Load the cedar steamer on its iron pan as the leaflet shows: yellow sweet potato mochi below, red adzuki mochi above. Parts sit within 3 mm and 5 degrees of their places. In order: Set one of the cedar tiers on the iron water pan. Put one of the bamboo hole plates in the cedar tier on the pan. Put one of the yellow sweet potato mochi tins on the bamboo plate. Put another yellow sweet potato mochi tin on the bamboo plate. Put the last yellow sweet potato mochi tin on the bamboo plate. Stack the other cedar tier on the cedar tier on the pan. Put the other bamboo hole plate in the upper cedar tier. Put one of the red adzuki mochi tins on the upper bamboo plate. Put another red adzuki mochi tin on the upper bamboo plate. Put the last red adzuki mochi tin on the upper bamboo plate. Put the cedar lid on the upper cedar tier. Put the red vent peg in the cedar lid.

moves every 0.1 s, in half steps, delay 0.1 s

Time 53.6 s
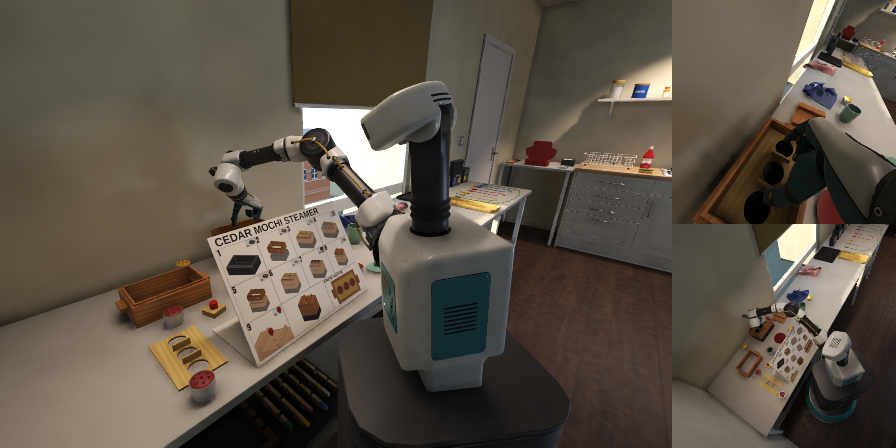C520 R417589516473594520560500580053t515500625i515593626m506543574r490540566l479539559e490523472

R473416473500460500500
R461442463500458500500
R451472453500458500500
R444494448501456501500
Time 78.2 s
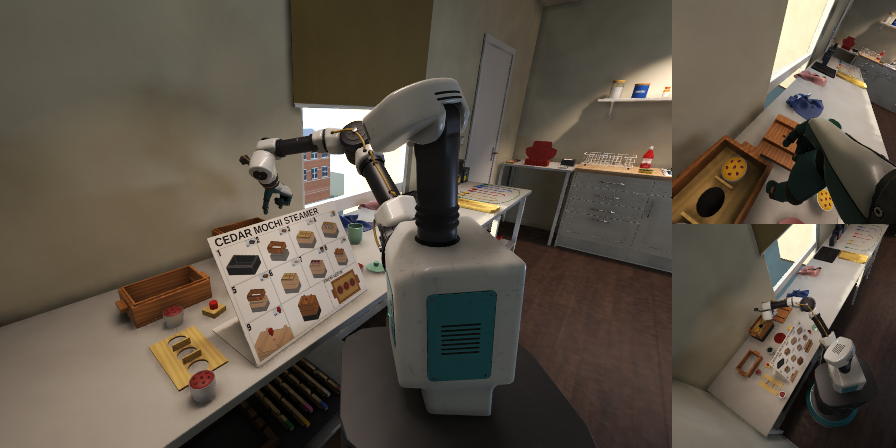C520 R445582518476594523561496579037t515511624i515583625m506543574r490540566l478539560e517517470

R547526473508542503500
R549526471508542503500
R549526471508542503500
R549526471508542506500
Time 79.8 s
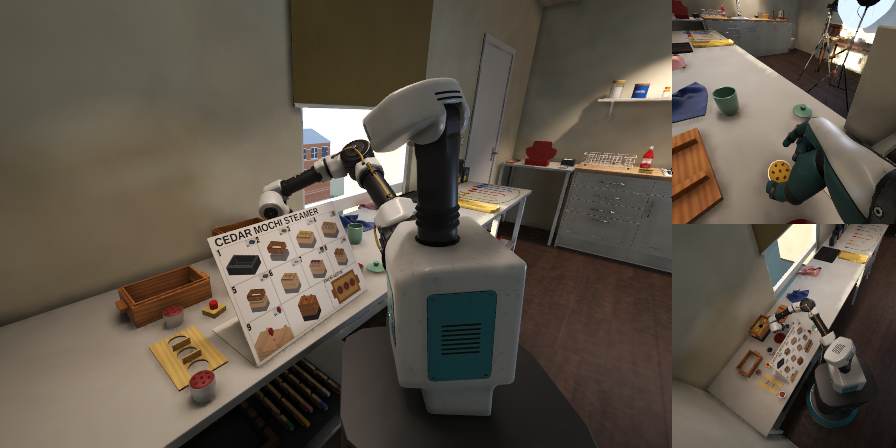C520 R480607500507585552599500487037t515511624i515583625m506543574r490540566l478539560e518531479

R502504497
hold
hold
R501512498501498498500t500496500i500504500
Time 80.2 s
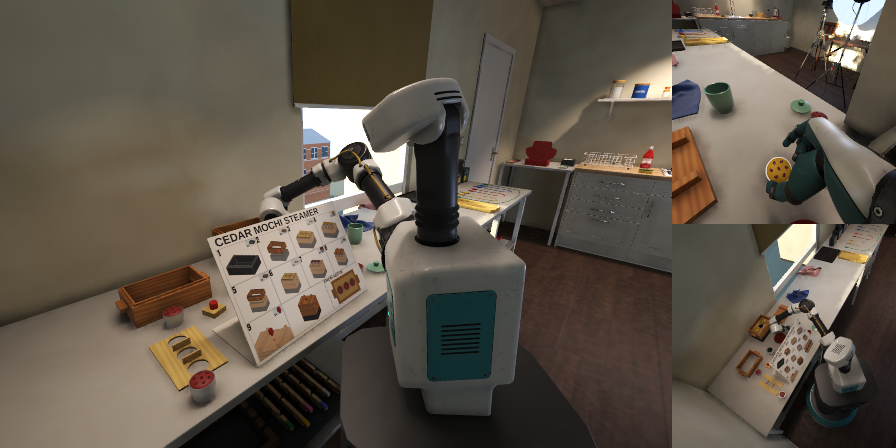C520 R481611500508585552599501485037t515511624i515583625m506543574r490540566l478539560e517532479

R500526500
R501536498
R501532498
R502528497
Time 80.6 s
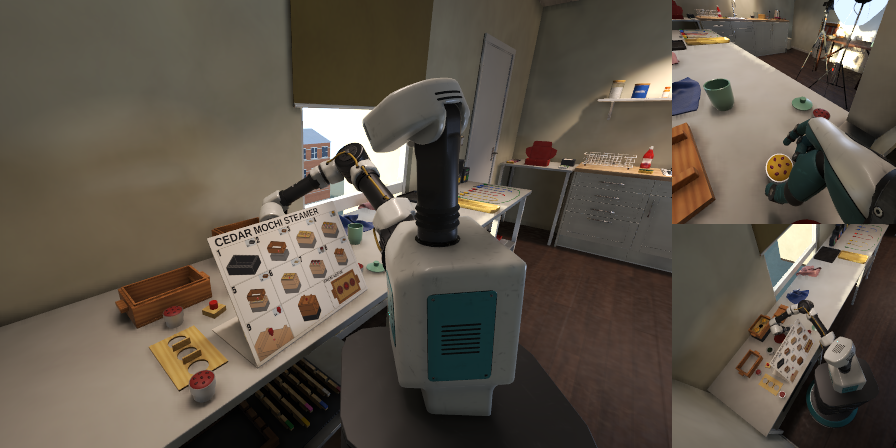C520 R481615500508585553599500486043t515507624i515587625m506543574r490540566l478539560e514533479

R501520498
hold
hold
hold
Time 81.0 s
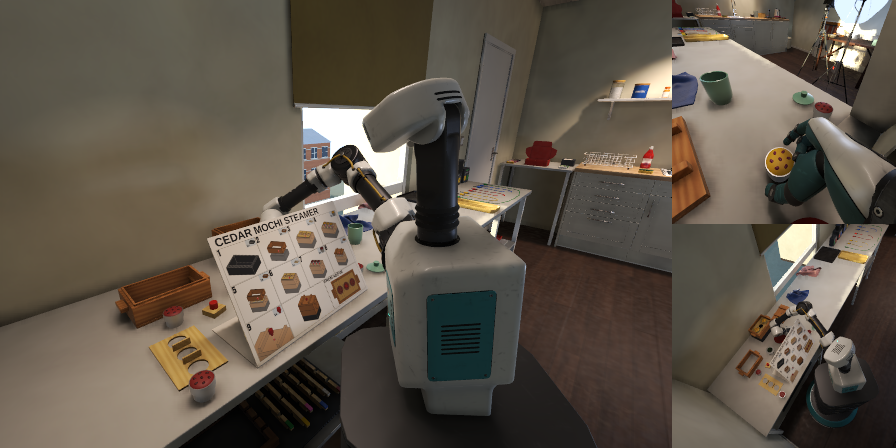C520 R481620500508585553599500486043t515507624i515587625m506543574r490540566l478539560e512535478

Rt500506500i500495500
hold
Rt500506500i500495500
Rt500504500i500495500
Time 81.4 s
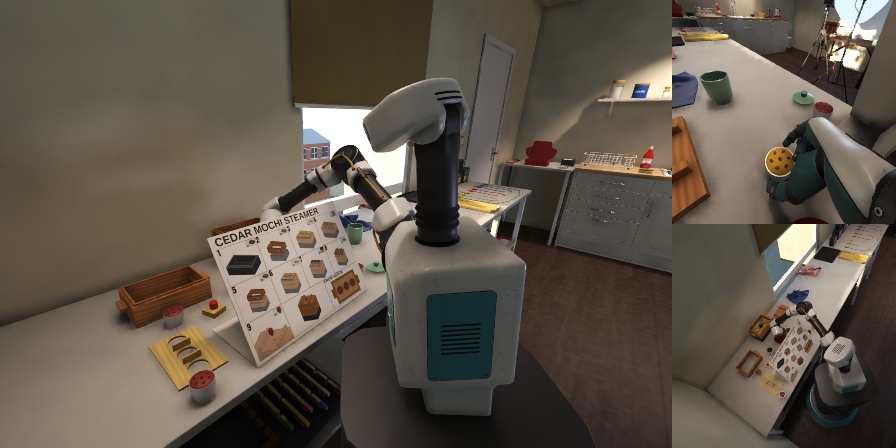C520 R481620500508585553599500486036t515512624i515583625m506543574r490540566l478539560e512535478

Rt500503500i500495500
Rt500503500i500495500
Rt500503500i500495500
Rt500504500i500495500
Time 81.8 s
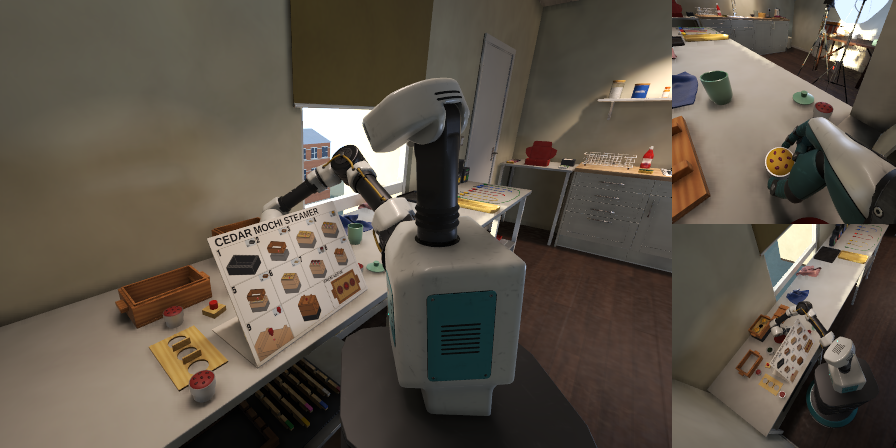C520 R481620500508585553599500486029t515516624i515577626m506543574r490540566l478539560e512535478

Rt500504500i500498500
Rt500503500i500496499m500500499r500500499
Rt501508499i501491498m500500497r500500497l501500498
Rt501512498i501487498
Rm500500497r500500497l501500497
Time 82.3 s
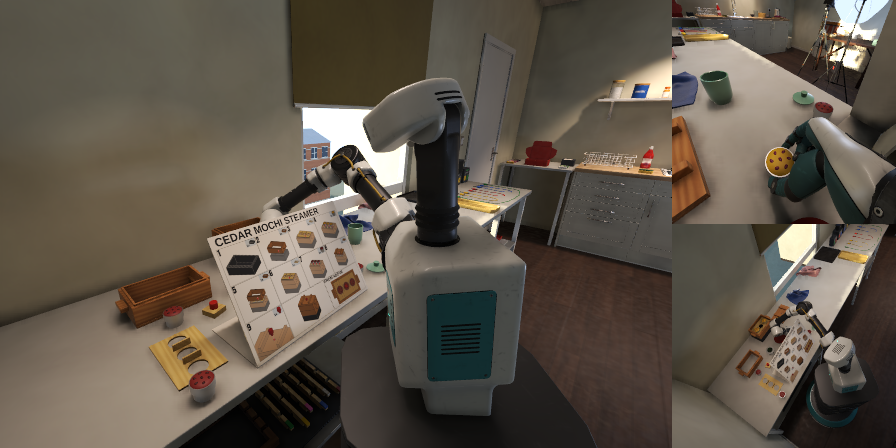C520 R481620500508585553599500486026t515517624i515574625m506543572r490540564l479539559e512535478

Rt500513498i501488498m500500497r500500497
R502494497m500500497r500500497l501500497
R501478496500504500500m500500497r500500497
R499462492500512500500
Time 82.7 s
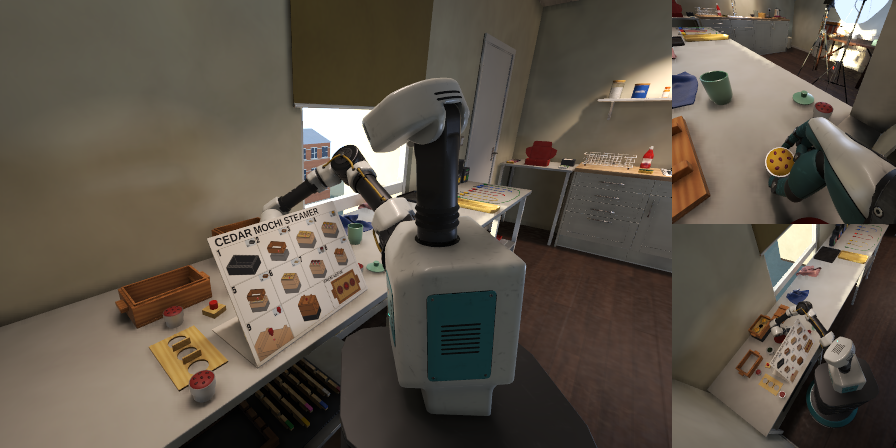C520 R481620500508585553599500486026t515518624i515574625m506543569r490540561l479539555e512535478

R495456486499524502500m500500497r500501497l500500498
R493462482499534502500
R491472481498540499500t502512498m500500497r500501498l500501498
R490480480498542499500
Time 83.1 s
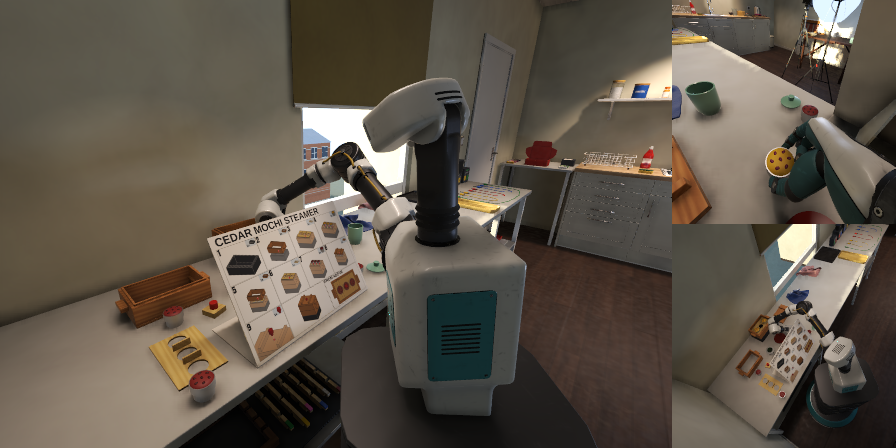C520 R480613498516585550595500470026t514518624i515574625m506543565r490541558l479539553e512532477

R490484480500544500500m500501498r499501498l500501499
R491486481499544502500
R491486481499544502500
R491486481499544502500t500512498m500501499r500502499l500501499
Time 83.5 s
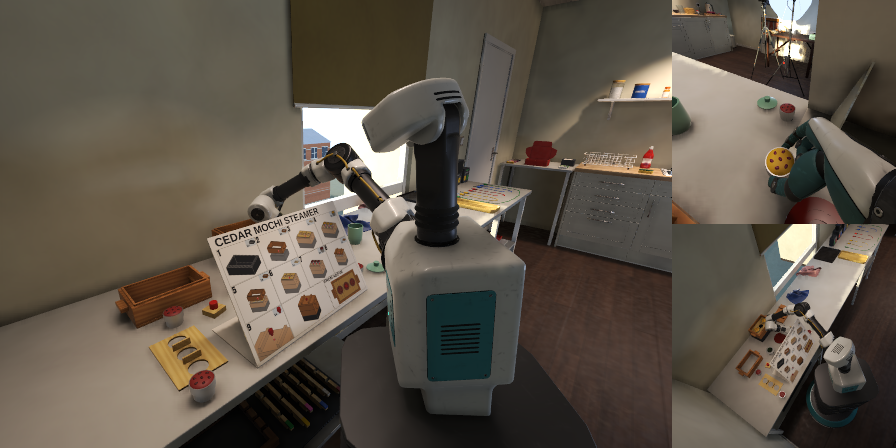C520 R478611494530585543583499444026t515518624i515574625m506544563r490542556l479541552e507533476

R491488481500542500500
R493488482500542500500
R493488482498544499500
R492486484499544502500
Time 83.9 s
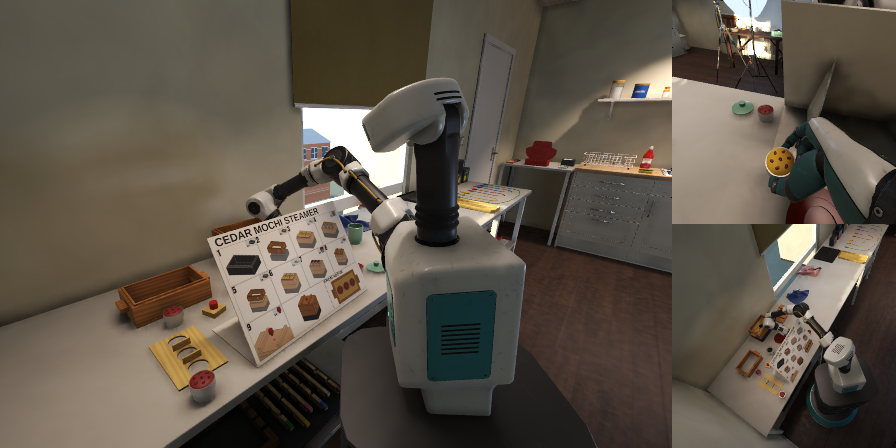C520 R476609491540586533564499423027t515518624i515574625m506545562r490543556l478542551e505535476

R492484487499544502500
R492484487499542502500
R491482488497544500500
R490482490498544499500
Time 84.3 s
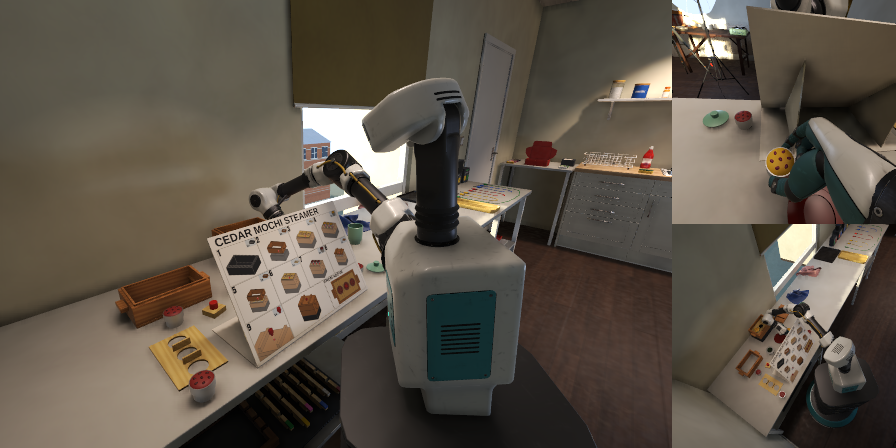C520 R475607488547586519540498408027t515518624i515574625m506545562r490543556l478542551e506538477

R489482492500544500500
R488482493500544500500
R486480495499542502500
R487478498499542502500
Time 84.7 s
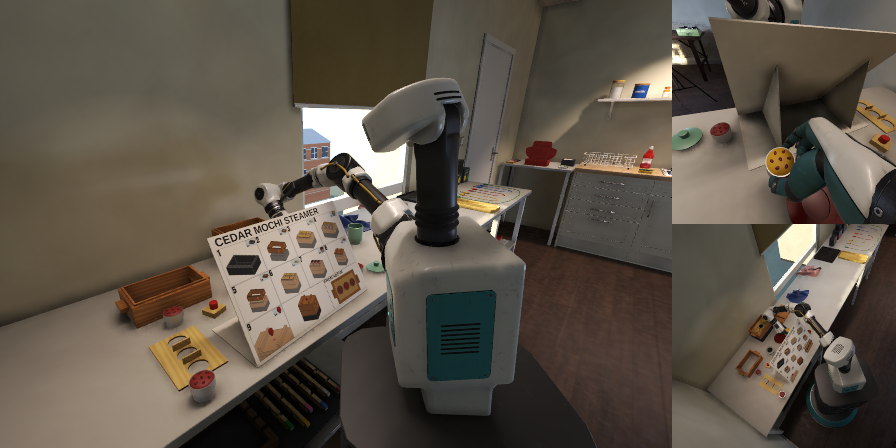C520 R472604486551586504512498401027t515518624i515574625m506545562r490543556l478542551e509540479

R486476499499544502500
R486476502500542500500
R492482501498528499500
hold
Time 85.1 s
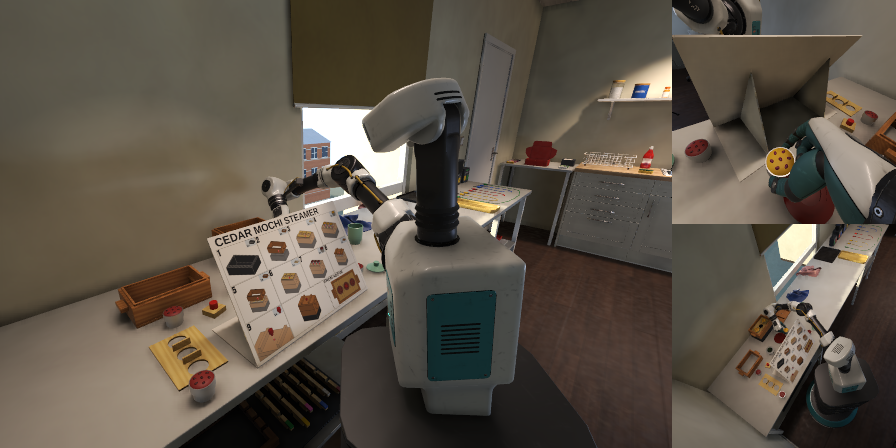C520 R469601486550586489484497401027t515518624i515574625m506545562r490543556l478542551e512542481

R502496497500502500500
hold
R502496497
R498490499500508500500
R492482504500524500500
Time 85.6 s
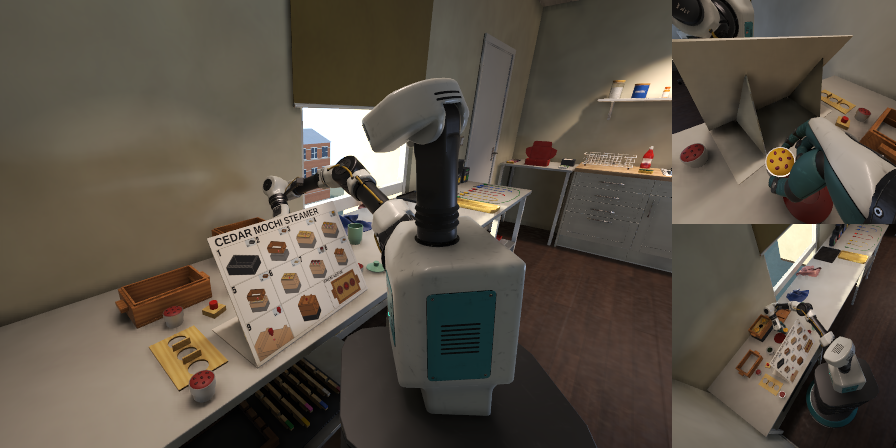C520 R469600486550586488482497402027t515518624i515574625m506545562r490543556l478542551e513543482

R484476508499536502500
R480472513499542502500
R479468515499544502500
R478466516498544499500
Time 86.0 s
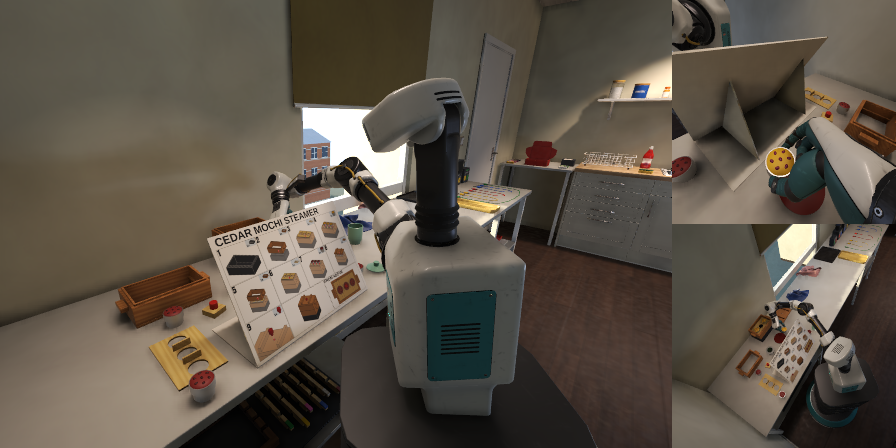C520 R466597488546586478463496407027t515518624i515574625m506545562r490543556l478542551e515544483

R479466519498544499500
R477468521498544499500
R476468522499544502500
R475466524499542502500
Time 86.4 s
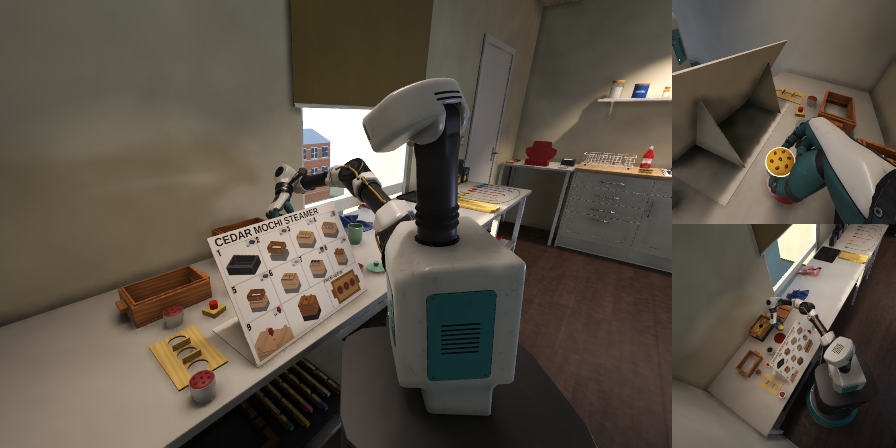C520 R461592491538585465438495422027t515518624i515574625m506545562r490543556l478542551e518545484

R472468524500544500500
R471470523498544499500
R469472522498544499500
R468474523500544500500
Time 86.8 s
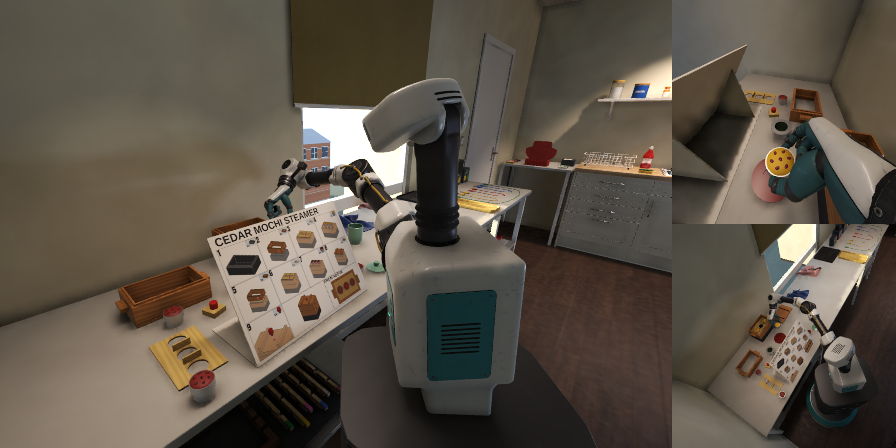C520 R454586496527585455418495442027t515518624i515574625m506545562r490543556l478542551e521546485

R466476522500544500500
R465478524500544500500
R462482521498542499500
R459484522500544497500
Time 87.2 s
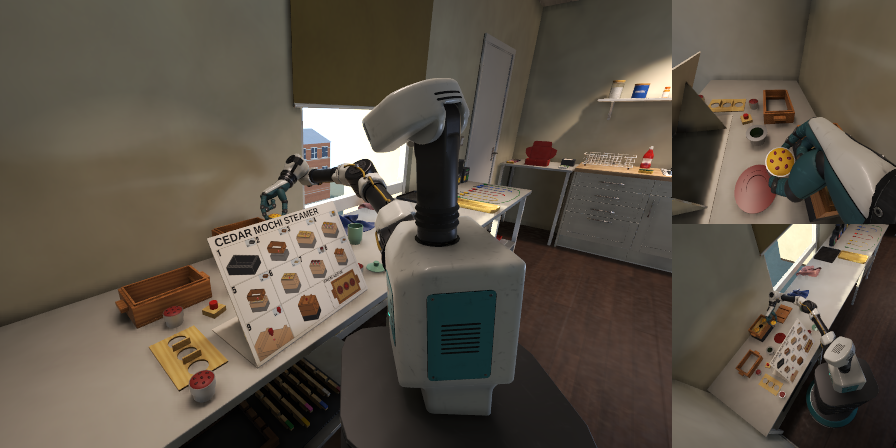C520 R447582501513584448406495468027t515518624i515574625m506545562r490543556l478542551e523546485

R457488521500544497500
R455490521501544498500
R452496522501544498500
R449498522501544498500
